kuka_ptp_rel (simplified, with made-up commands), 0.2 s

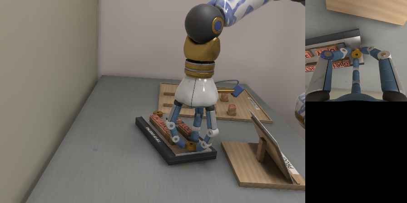R joints -23 59 16 57 -15 67 -33, 589 307 45, -1 0 -100, 34 94 -1, 30, tips 0 -23 147, 20 11 146, -20 11 146. Torso joints 541. Base. Camera 697 946 347, -2 -95 -32, -100 0 6

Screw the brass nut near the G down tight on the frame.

PTP_REL {A1 -0.05, A2 0.09, A3 0.01, A4 -0.09, A5 -0.06, A6 0.01, A7 -0.18}
GRIP(29.1)
SET_thumb({thumb_x 0.0, thumb_y 1.9, thumb_z 0.1})
SET_index({index_x -1.1, index_y -0.6, index_z -0.1})
SET_middle({middle_x 1.3, middle_y -1.0, middle_z -0.2})
